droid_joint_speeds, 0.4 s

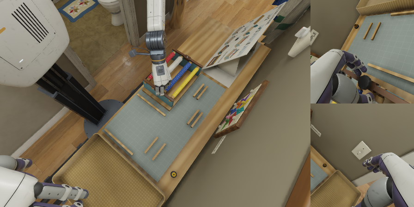R joints 102 63 -67 129 -98 98 -117, 444 -230 520, 0 0 -100, 100 0 0, 96, tips 15 -12 123, 21 106 124, 4 106 125, -13 107 122, -28 104 102. L joints 82 59 -121 116 49 -24 27, 440 183 139, -1 0 -100, -62 78 0, 43, tips 15 -18 125, 24 -76 125, 7 -76 126, -10 -40 66, -21 -39 59. Torso joints 902. Base. Camera 593 -128 802, -18 32 -93, 90 44 -2

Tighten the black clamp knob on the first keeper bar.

[0.00, 0.00, 0.00, 0.01, 0.00, 0.00, 0.01, 0.00, 0.000, 0.000, 0.000, 0.000, 0.000, 0.000, 0.000, 0.000, 0.000, 0.000, 0.000, 0.000, 0.000, 0.000, 0.000, -0.69, 0.03, 0.70, 0.27, -1.02, -0.93, 1.51, 0.55, 0.000, 0.000, 0.000, 0.000, 0.000, 0.000, 0.000, 0.000, 0.000, 0.000, 0.000, 0.000, 0.000, 0.000, 0.000, 0.002, 0.000, 0.000, 0.000]
